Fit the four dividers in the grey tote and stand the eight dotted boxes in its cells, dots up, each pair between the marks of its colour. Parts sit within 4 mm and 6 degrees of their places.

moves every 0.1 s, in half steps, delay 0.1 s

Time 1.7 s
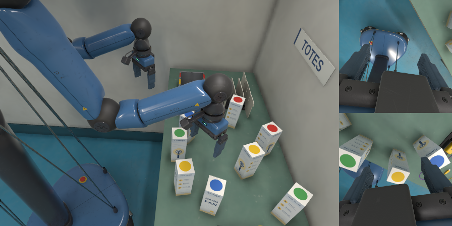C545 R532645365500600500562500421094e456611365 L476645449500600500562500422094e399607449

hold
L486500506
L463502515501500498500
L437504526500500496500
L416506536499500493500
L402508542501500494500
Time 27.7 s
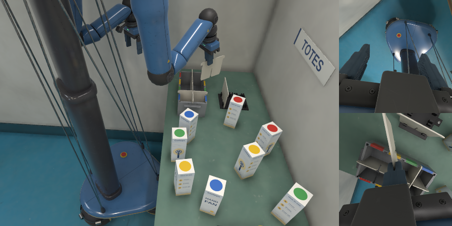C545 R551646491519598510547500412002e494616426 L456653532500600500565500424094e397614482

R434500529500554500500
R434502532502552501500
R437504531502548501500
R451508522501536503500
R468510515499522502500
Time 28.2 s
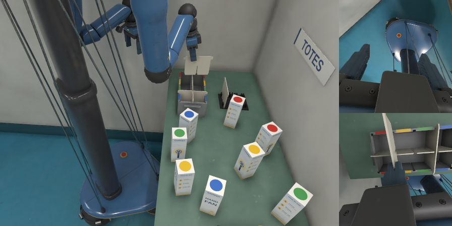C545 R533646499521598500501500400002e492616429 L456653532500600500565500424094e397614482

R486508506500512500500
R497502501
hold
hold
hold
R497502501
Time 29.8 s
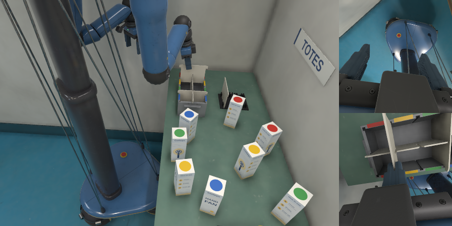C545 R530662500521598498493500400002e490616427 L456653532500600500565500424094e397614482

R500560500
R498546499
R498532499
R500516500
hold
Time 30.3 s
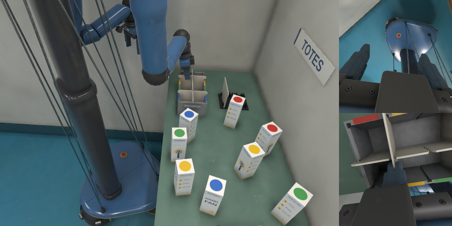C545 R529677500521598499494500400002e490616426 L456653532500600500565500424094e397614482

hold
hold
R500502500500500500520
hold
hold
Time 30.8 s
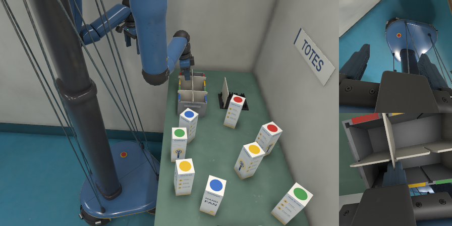C545 R530677500521598499494500400002e490616426 L456653532500600500565500424094e397614482

hold
hold
R500498500
R501486498
R501468498
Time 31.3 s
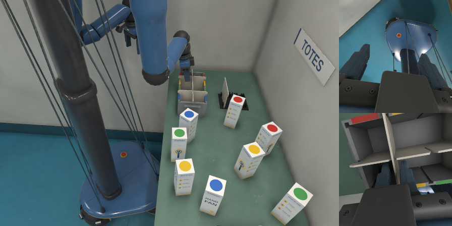C545 R530677500521598499494500400022e490616426 L456653532500600500565500424094e397614482

R510448498500500504500
R523432494501500512500
R532428490502500519500
R539434486501500525500
R538446488500500522500
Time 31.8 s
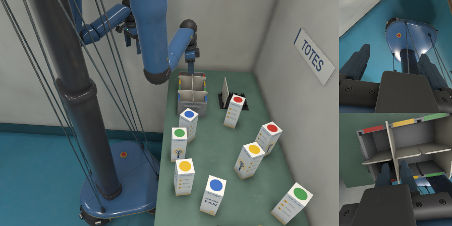C545 R534662499513599500494501400022e492616428 L456653532500600500565500424094e397614482

R529460492499500515500
R516476495500500509500
hold
hold
R500500500
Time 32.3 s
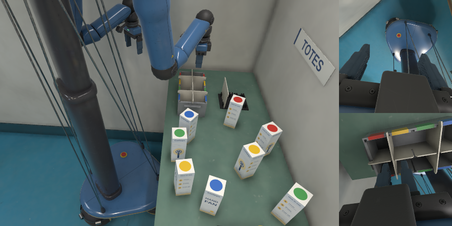C545 R541653497500600500494500400022e497615432 L456653532500600500565500424094e397614482

hold
B497499495
B490496482
B481491464
B473488450
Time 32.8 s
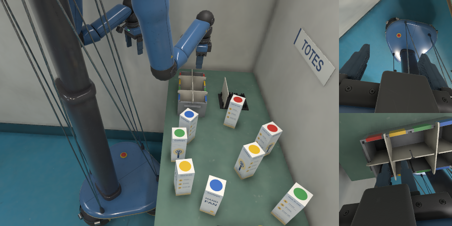C545 R541653493500600500491500400022e496615429 L457653531500600499564500423094e397614481

B468487442
B469487442
B473488450
B481492464
B491497482
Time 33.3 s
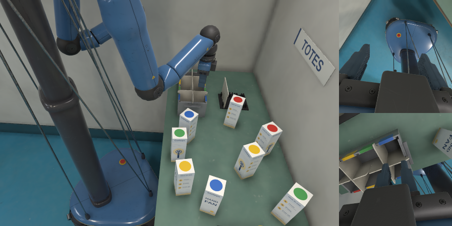C545 R540653453500600501471501404022e484615402 L466652507500600500547500412094e398614473

hold
hold
hold
hold
hold
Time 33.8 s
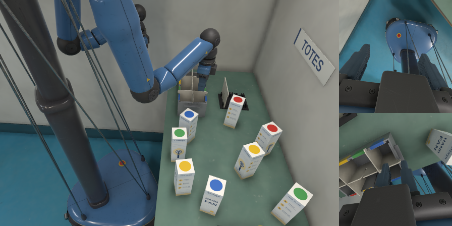C545 R540653451500600500468500405022e481615399 L467653507500600499544500410094e398614472

hold
hold
hold
hold
R516504513499484497500
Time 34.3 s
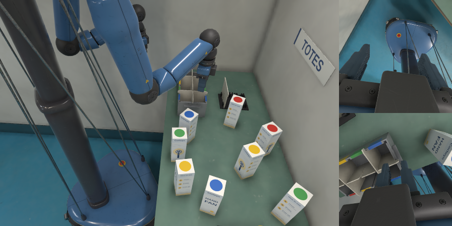C545 R539653449500600500468500405022e481615398 L467653505500600500544500410094e397614472

R530508520499466497500
R537512524500454496500
R542512528499446493500
R542510528499442493500
R539510529501442494500
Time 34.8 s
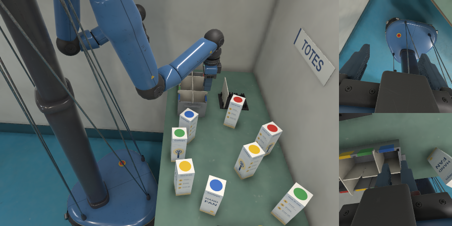C545 R548656455504600500501500400022e487613403 L467653506500600500544500410094e397614472

R538512526504442493500
R538510526504442493500
R535510525504442493500
R535510525504442493500
R536510525505442496500
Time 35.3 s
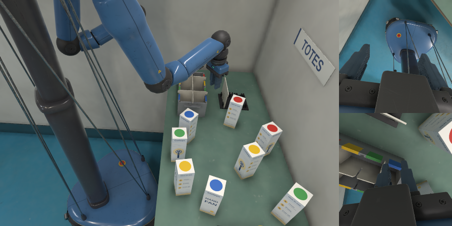C545 R558659462509599506554500416022e493610408 L467653506500600500544500410094e397614472

R538508526505442496500
R538510526506442496500
R538512526506442496500
R542512528506442496500
R542510528506444496500
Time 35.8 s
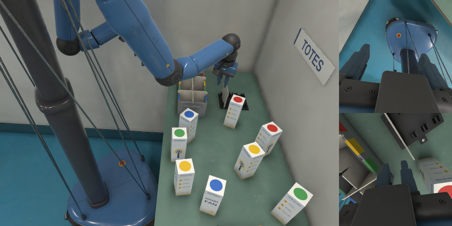C545 R569662470506599515591500458022e501605412 L467653506500600500544500410094e397614472

R535508525505456498500
R527508518505468498500
R515504510503484499500
hold
hold
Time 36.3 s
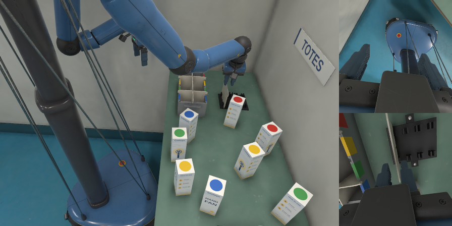C545 R577665475501598521600500493022e512598417 L467653506500600500544500410094e397614472

hold
hold
hold
R502524501
R502548501500498500500
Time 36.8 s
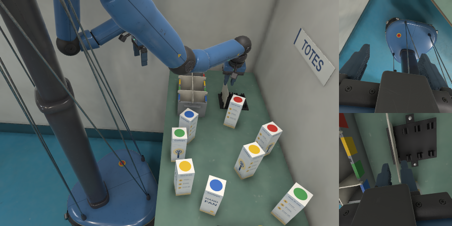C545 R577664475501598521600500493022e512598417 L467653506500600500544500410094e397614472

R500554500
R501544498501500498478
R500524500
hold
R500500500
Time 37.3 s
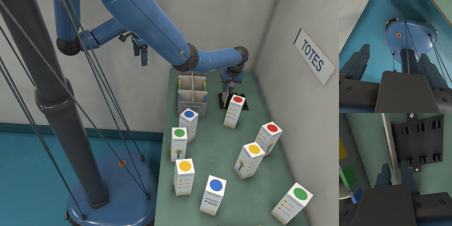C545 R578676476502598521600500493020e514596419 L467653506500600500544500410094e397614472

hold
hold
R500496500
R498472499
R496444500500504500500
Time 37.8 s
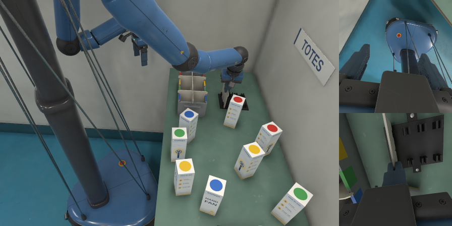C545 R577676476502598521600500493002e514596419 L467653506500600500544500410094e397614472

R486424502500518500500
R474418502500534500500
R462424503499548502500
R456434507499556502500
R451448508500558500500
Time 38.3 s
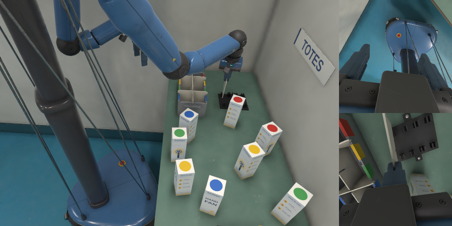C545 R572657476507598520595500470002e505603415 L467653506500600500544500410094e398614472

R443462511500558500500
R438474511499558502500
R434482511499558502500
R433490513500558500500
R435494514500558500500
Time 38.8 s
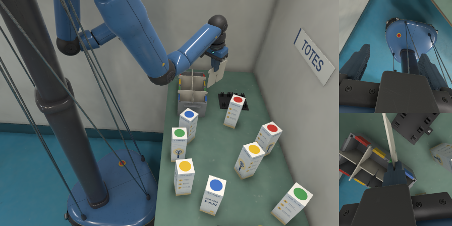C545 R556647479516598513565500424002e494608414 L467653506500600500544500410094e398614472

R435498514502558501500
R432500515502558501500
R430502514500558500500
R432502515500554500500
R447506511500538500500
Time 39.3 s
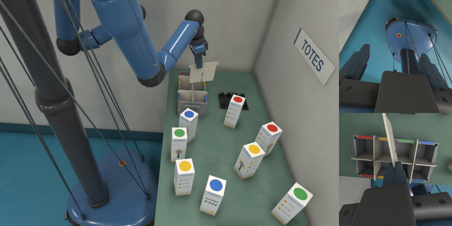C545 R537646483521598503514500401002e485610415 L467653506500600500544500410094e398614472

R464510509500524500500
R483508503501512503500
R496504500
R500500500500500500500
R500500500
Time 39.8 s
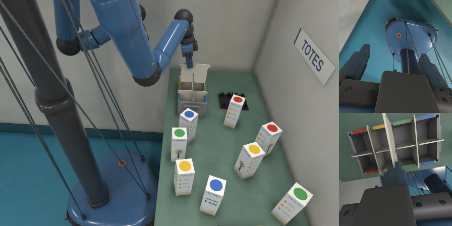C545 R529648484520598499493500400002e482610416 L467653506500600500544500410094e397614472

hold
hold
R500500500
R501502498
R501506498
